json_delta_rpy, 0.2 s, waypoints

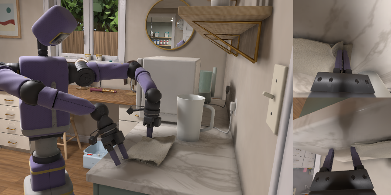R 407 197 897, 40 30 -86, -58 81 1, 43. L 276 383 904, -4 -4 -100, -59 81 -1, 2. Camera 1111 -113 1280, -85 48 -21, 49 87 4

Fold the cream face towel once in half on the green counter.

{"right": {"position": {"x": 0.9, "y": -0.1, "z": -2.9}, "rotation": {"roll": -0.5, "pitch": -0.1, "yaw": -0.1}, "grip": 0.64}, "left": {"position": {"x": -5.1, "y": 5.7, "z": -2.2}, "rotation": {"roll": 0.1, "pitch": 0.2, "yaw": 0.0}, "grip": 0.00}}
